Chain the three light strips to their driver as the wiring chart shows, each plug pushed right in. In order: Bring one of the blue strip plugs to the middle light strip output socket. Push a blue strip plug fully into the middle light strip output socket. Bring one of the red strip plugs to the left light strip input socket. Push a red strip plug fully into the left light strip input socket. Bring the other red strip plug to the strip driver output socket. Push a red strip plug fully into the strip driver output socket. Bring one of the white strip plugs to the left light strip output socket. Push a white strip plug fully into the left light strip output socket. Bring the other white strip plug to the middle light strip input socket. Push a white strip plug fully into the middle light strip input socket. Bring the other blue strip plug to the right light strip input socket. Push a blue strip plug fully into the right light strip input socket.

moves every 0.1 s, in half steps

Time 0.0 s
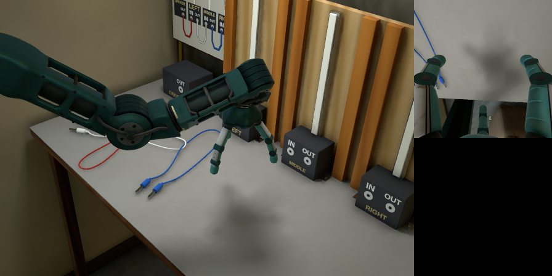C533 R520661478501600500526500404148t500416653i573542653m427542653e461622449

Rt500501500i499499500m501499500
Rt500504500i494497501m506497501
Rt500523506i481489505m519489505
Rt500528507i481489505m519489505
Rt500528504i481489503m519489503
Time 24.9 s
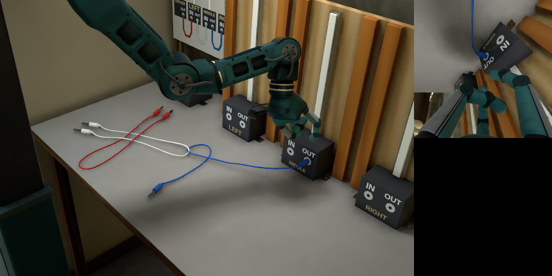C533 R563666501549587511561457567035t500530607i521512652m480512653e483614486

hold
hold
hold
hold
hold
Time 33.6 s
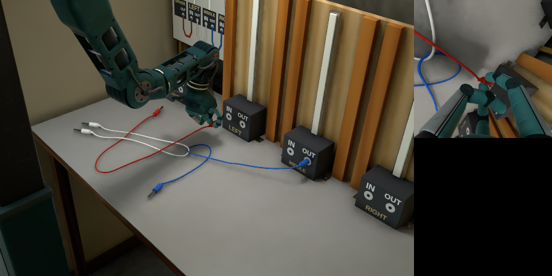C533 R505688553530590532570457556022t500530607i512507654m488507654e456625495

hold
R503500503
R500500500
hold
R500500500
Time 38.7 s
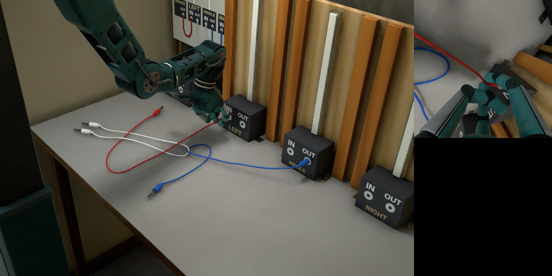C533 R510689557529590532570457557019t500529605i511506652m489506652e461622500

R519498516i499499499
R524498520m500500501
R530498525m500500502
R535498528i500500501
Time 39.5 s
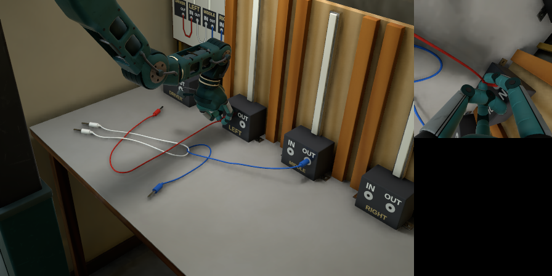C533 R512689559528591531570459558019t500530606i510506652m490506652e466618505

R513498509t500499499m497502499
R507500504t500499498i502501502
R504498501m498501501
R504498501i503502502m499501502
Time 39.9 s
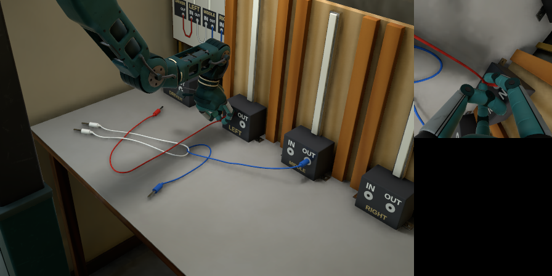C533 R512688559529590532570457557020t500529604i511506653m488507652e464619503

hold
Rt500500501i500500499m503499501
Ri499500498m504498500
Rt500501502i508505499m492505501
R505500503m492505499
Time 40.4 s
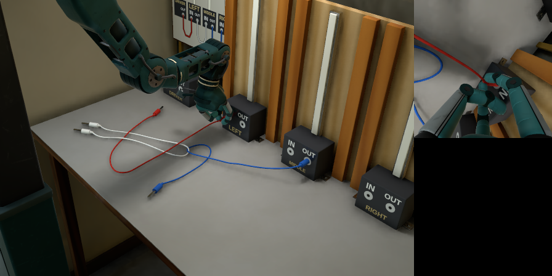C533 R512689559529590531570457557020t500529606i512507652m489507653e464619503

Ri508505499
Rt500499498i510506501m492505499
Ri504502501m496502500
Ri501500501
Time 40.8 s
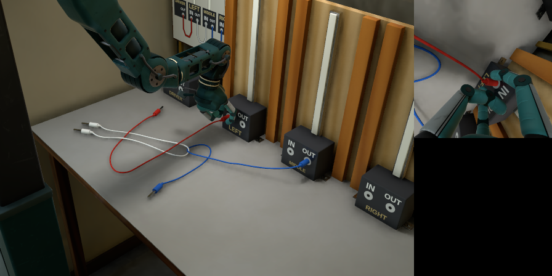C533 R513688559530590532570457557036t500529605i523513652m479512652e464619503

Rm501499500
Ri498499500
hold
Rt500501501
Rt500501502
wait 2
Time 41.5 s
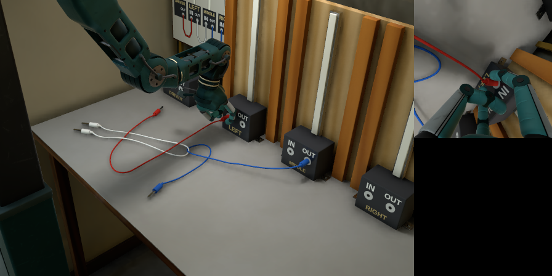C533 R513688559530590532570457557034t500530606i520512652m480512652e464619503

R493486496
R481474491
R454468492505494496500
R427470499508488492500
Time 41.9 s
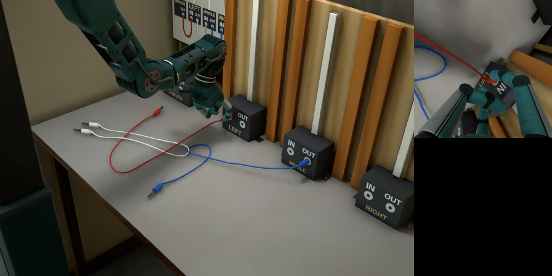C533 R508684558530589533569456557034t500530606i520512652m480512652e460622499

R410480520507482494500
R407490546503478497500
R411498561500474500500
R415502569498470499500
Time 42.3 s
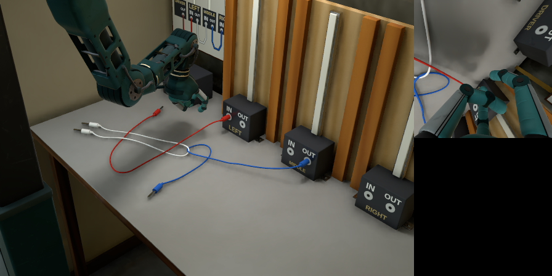C533 R489681566527588540558452566034t500530606i520512652m480512652e450625498

R417504570494470500500
R416506566494470500500
R419510561497474497500
R424518556503478495500
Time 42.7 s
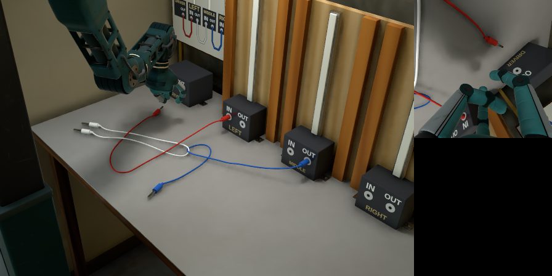C533 R471683580520589542542454578034t500530606i520512652m480512652e446622507

R435520544503484495500
R451520532501490498500
R468516521502496499500
R480512512
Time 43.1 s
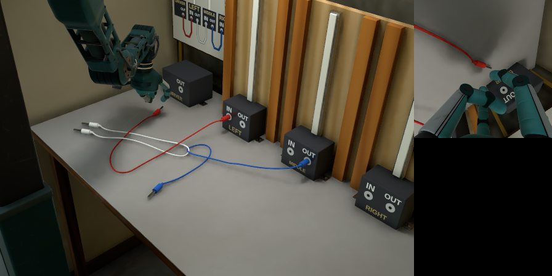C533 R460687588519588544534452581034t500530606i520512652m480512652e442620512

hold
R499500502
hold
hold
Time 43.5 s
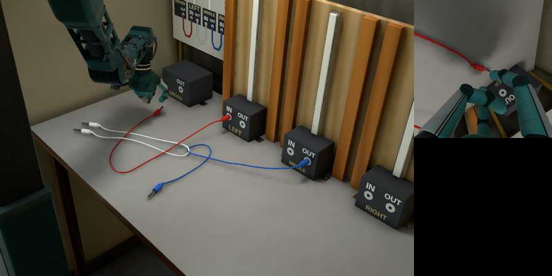C533 R459688588519587545534451580034t500530606i520512652m480512652e442620512

R500518500500504500500
R498538501500508500500
R498546501
R500542500
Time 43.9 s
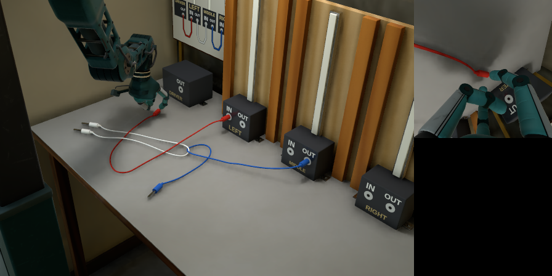C533 R459695589520587544537452579034t500530606i520512652m480512652e442619514

R499532498
R499522498
R500514500
R500510500
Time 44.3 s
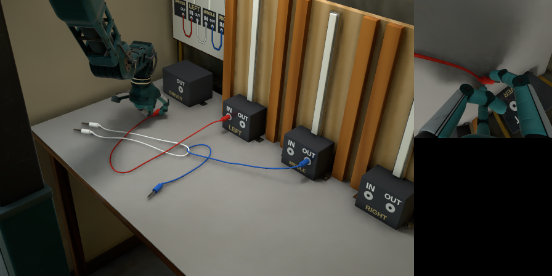C533 R459700588520587544537451579034t500530606i520512652m480512652e442618516

hold
hold
hold
hold
Ri492495501m508495501
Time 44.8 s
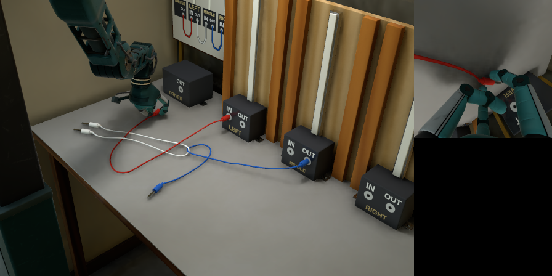C533 R459700588520587544537451579034t500530606i520512652m480512652e443618516

hold
Ri492495500m508495500
Ri494497499
Ri491495497m507496498
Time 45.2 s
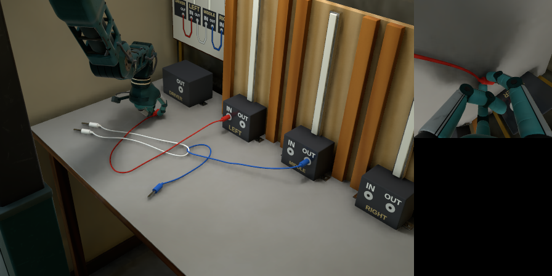C533 R459700589520587544537451579024t500530606i514508654m486508654e442618516

Ri489493495m509495497
Ri486492493m512493495
Ri485491491m513492493
Ri484491490m515491491
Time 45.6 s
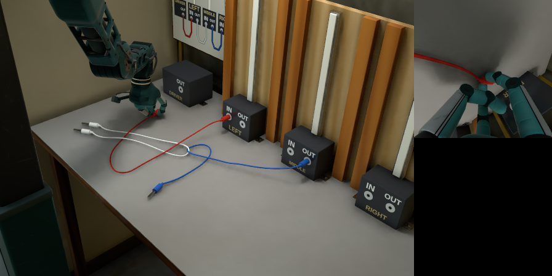C533 R459700589520587544537451579022t500530606i513507654m487507654e442618516

Rm516491491
Ri484491490m516491490
hold
hold
R500494500
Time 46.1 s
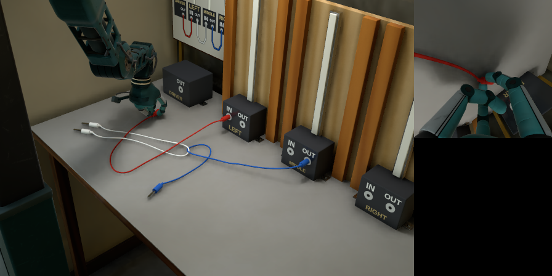C533 R459700589520587544537451579022t500530606i512507653m488507653e442618516

R499484498
R500468500
R500456500
R501450502
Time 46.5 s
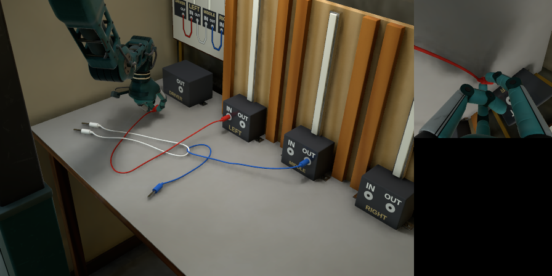C533 R459694588520587544537451579022t500530606i512507653m488507653e442619514

R500454500
R500472500
hold
hold
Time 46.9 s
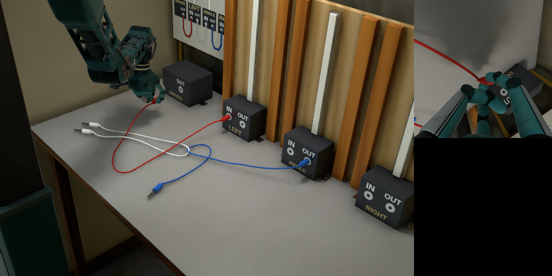C533 R459688588520587544537452579022t500530606i512507653m488507653e442620512

hold
hold
R505498511500502500500
R510496520503506503500
R512496520509516510500
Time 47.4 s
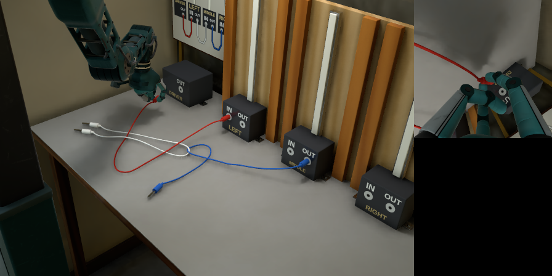C533 R460687591521587544539451578022t500530606i512507653m488507653e443619515

R510500514515528517500
R509500512520534521500
R509500510523536525500
R508500508521534525500
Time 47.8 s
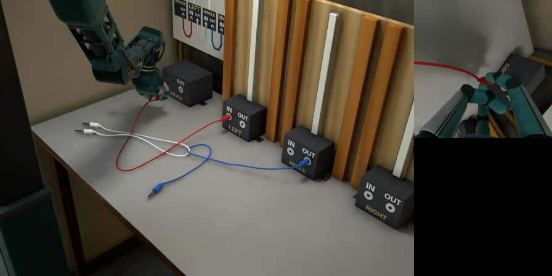C533 R462687594519584551562450560022t500530606i512507653m488507653e445620511

R511500509518530522500
R517504516512522515500
R523504523506512509500
R522502521503504503500
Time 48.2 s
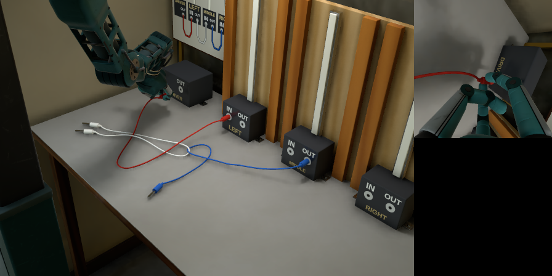C533 R465687597518581556577453543022t500530606i512507653m488507653e448620511

R516502514
R508502506
hold
hold
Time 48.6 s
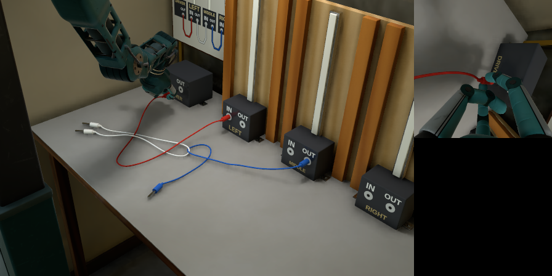C533 R467688599518581556577453543022t500529606i512507653m488507653e449618513

hold
R505500505
R511500511502500499500
R514500513
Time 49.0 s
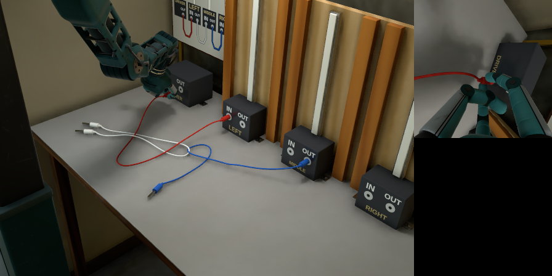C533 R468688600518581556577453543022t500530606i512507653m488507653e450618515

R511502509
R511500509
R508500508
R508498508
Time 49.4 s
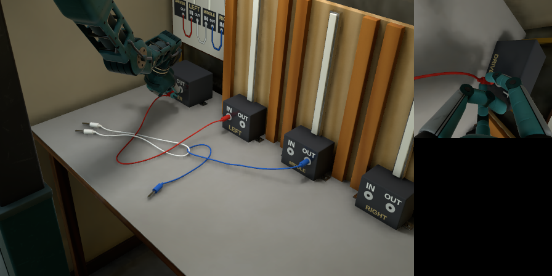C533 R471688602518580557577453543022t500530606i512507653m488507653e452615517

R511498509
R511500509
R511500509
R513498511
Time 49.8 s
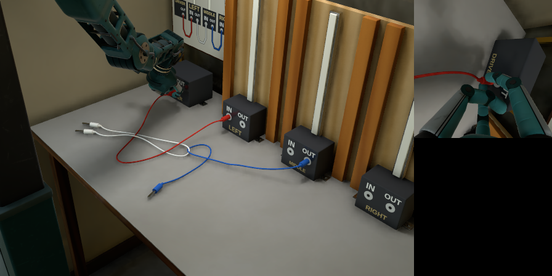C533 R472688603518581556577453543022t500530606i512507653m488507653e453613520

R516498512
hold
hold
hold
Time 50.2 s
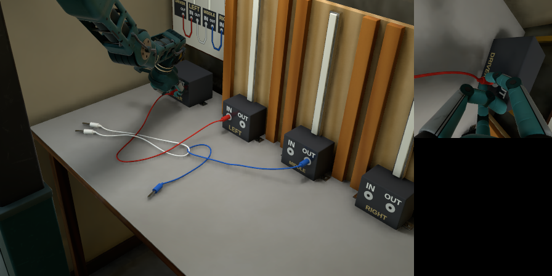C533 R473688604518581556577453543022t500530606i512507653m488507653e454612521

hold
Ri506503500m494503500
Rt500500499i508505500m492505500
Rt500499498i508504499m492504499
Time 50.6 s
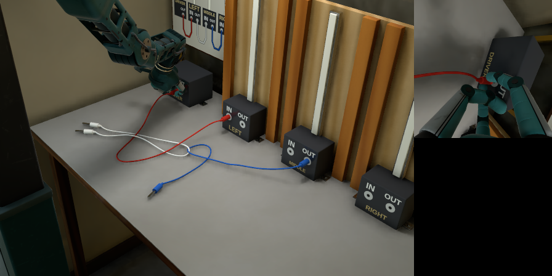C533 R474688605518580557577452543027t500530606i515509653m484509653e454612522

Ri506503500m493504500
Ri501501500m499501500
Rm501499500
Rt500501501i498499500
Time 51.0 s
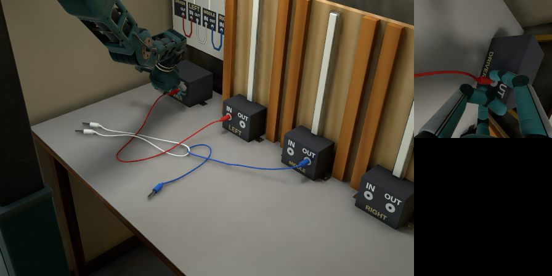C533 R474688605518580557577452543033t500529604i520511652m480512652e454612522

Rt500501502
hold
hold
R492502494
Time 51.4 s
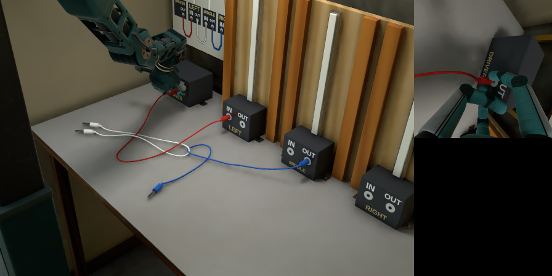C533 R474688605518580557577453543032t500530606i518511652m481511652e454612522

R482502486
R479502483
R484502486
R492502492
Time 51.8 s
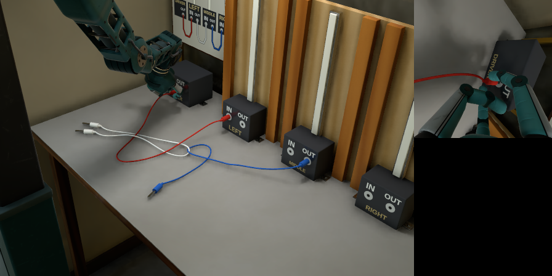C533 R471688602518580557577452543032t500530606i518511652m481511652e452615517

hold
hold
hold
hold
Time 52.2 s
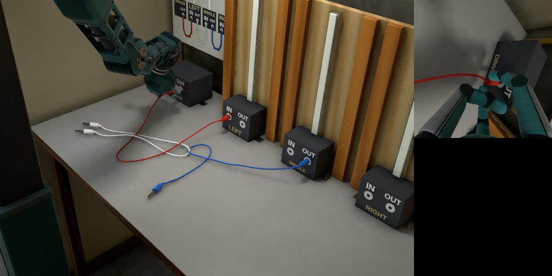C533 R470689602518580557577453543032t500530606i518511652m481511652e451616517

Ri492495500m508495500
hold
Rm507496500
R500500500
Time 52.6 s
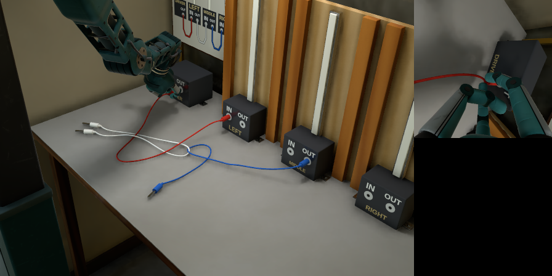C533 R470689602518580557577453543021t500530606i511507653m489507653e451616517

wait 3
Rt500500498
Rt500499498
hold
hold
Ri498499499
Rt500501501i497498499
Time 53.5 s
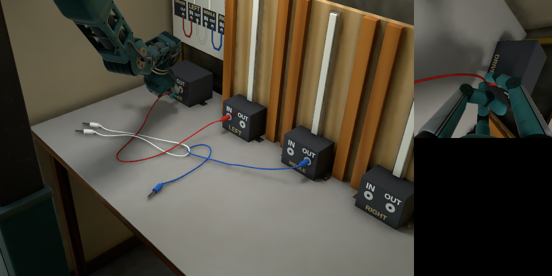C533 R470689602518580557577452543019t500529604i511506653m489506653e451616517

R503500503
R508500508t500501502i496498499
R514500513
R519500516m501499500
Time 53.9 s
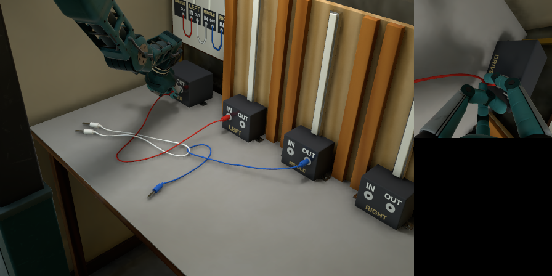C533 R471689602518581556577453543018t500530607i509505652m489506652e452614519

R524500520t500499498i499500500
R530498525i501500500
R537498531i502501501
R543498536i503502501m500500501
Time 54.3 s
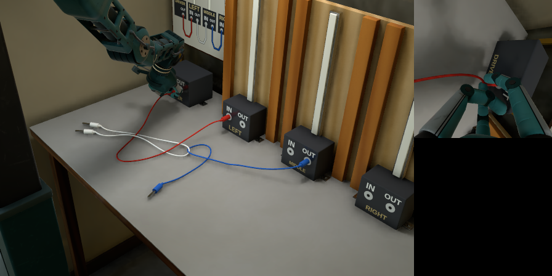C533 R471689603516582555577455545017t500529605i509505651m490506651e454611523

R540496533503504497500
R501510504497500503500 B500500500
R493510496t500501501i501501502m498501501
Rt500501502i500500503m498501501
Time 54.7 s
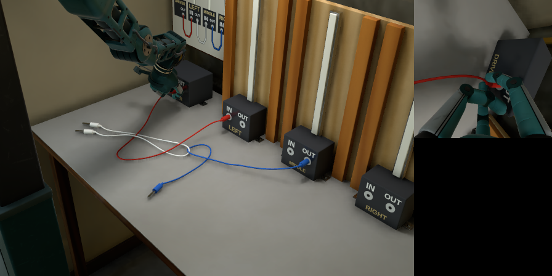C533 R473690604516582555578456545020t500529605i512507653m489506653e455610523

Ri498499501m499500500
Ri498499500
Rt500499498i508504500m492505499
R500500500
